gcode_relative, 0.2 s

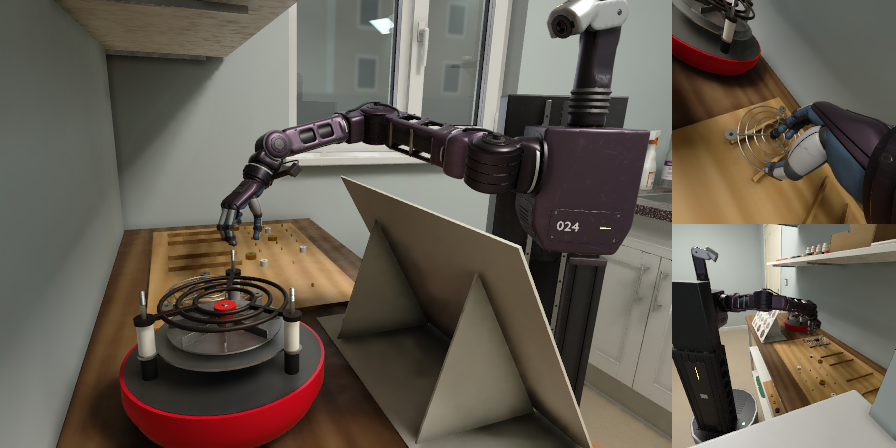R 124 -638 121, 5 8 -100, 81 -59 0, 43, tips 12 12 104, 20 67 105, 5 67 105, -8 34 55, -18 33 50. Base. Camera 934 -334 375, -96 -14 -25, -15 99 2

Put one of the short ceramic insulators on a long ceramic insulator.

G91 G1 X-43.7 Y-5.6 Z-13.9 A0.1 B-0.3 C3.8 S42.6
